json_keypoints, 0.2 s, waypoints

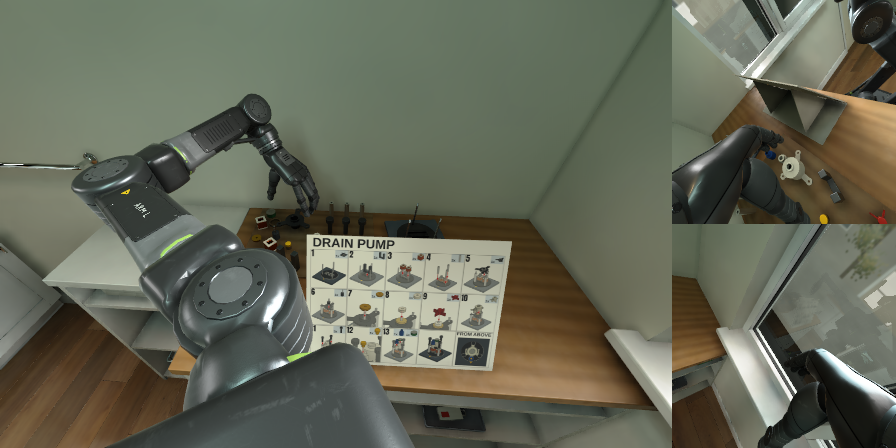R 440 -211 1309, 0 0 -100, 100 0 0, 96, tips 15 -12 123, 21 106 124, 4 106 125, -13 107 122, -28 104 102. L 146 625 1080, -7 3 -100, -59 80 6, 96, tips 15 12 123, 21 -106 124, 4 -106 125, -13 -107 122, -28 -104 102. Base. Head 65 41. Camera 25 79 1485, 32 69 -65, 91 -42 0
{"right": {"points": [440.0, -210.5, 1428.7, 382.1, -210.6, 1308.7, 498.1, -210.6, 1308.8], "thumb": [15.0, -12.0, 123.1], "index": [21.1, 105.6, 124.2], "middle": [3.9, 106.3, 125.3], "ring": [-12.5, 106.7, 121.6], "little": [-28.1, 104.4, 102.2]}, "left": {"points": [154.0, 622.2, 1200.1, 111.6, 671.9, 1084.0, 180.4, 578.8, 1076.9], "thumb": [15.1, 12.0, 123.1], "index": [21.1, -105.7, 124.2], "middle": [4.0, -106.2, 125.3], "ring": [-12.5, -106.9, 121.5], "little": [-28.1, -104.4, 102.2]}, "base": [0.0, 0.0, 0.000], "head": [1.136, 0.712]}

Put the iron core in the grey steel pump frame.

{"right": {"points": [440.3, -210.7, 1428.8, 382.2, -210.7, 1308.8, 498.2, -210.7, 1308.7]}, "left": {"points": [125.5, 627.2, 1191.3, 89.3, 674.6, 1072.1, 157.4, 580.7, 1070.5]}, "base": [0.6, -0.4, 0.000]}
